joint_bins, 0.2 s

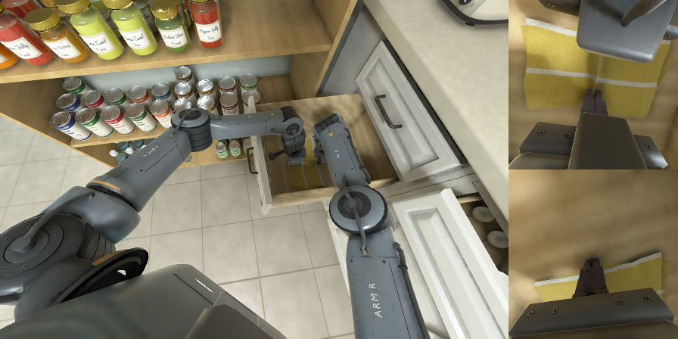R joints 79 -16 -137 20 -63 28 18, 637 -66 467, 7 -11 -99, -86 -52 0, 2. L joints 67 16 -82 68 -67 -18 77, 570 31 468, 14 -22 -97, -84 -55 0, 3. Torso joints 312. Base. Head 31 69. Camera 208 29 1179, 31 19 -93, 52 -85 0

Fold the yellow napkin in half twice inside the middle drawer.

129 129 133 131 126 122 127 81 128 128 128 128 128 128 128 0 128 128 128 128 128 128
